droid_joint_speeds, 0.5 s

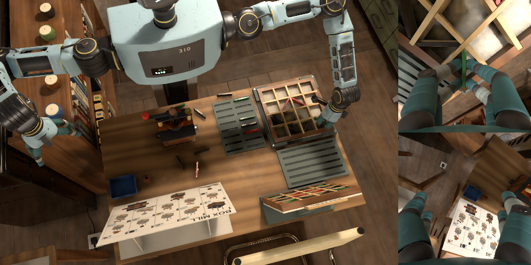R joints 97 102 -65 129 -70 115 91, 286 -393 353, 0 0 -100, -50 87 0, 112, tips 19 -66 131, 19 66 131, -19 66 131, -19 -66 131. L joints 56 99 -93 98 91 -53 -47, 305 544 37, 2 -1 -100, -70 71 -2, 2, tips 18 8 131, 19 -10 131, -19 -10 131, -19 8 130. Torso joints 750. Base. Camera 686 -37 1232, -35 6 -93, 23 97 -2

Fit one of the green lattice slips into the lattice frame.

[0.00, 0.00, 0.00, 0.00, 0.00, 0.00, 0.00, 0.00, 0.000, 0.000, 0.000, 0.000, 0.000, 0.000, 0.000, 0.000, 0.000, 0.000, 0.000, 0.000, 0.00, 0.00, 0.00, 0.00, 0.00, 0.00, 0.00, 0.84, 0.000, 0.022, 0.003, 0.000, -0.023, 0.004, 0.000, -0.021, 0.005, 0.000, 0.025, 0.005, 0.000, 0.000, 0.000, 0.000]
